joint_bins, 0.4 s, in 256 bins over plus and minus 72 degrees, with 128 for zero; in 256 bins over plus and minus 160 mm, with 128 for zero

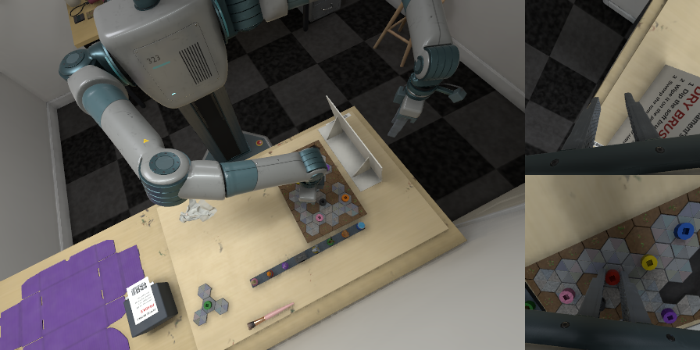R joints 91 -12 -112 72 -81 69 26, 565 187 880, 0 0 -100, -83 55 0, 23. L joints 110 76 -118 103 93 -80 65, 519 538 977, 1 -1 -100, 64 -77 1, 42. Torso joints 744. Base. Camera 778 36 1700, -40 5 -91, 43 89 -14

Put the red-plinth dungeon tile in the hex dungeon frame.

128 128 128 127 128 128 127 75 128 128 128 128 128 128 128 84 128 128 128 128
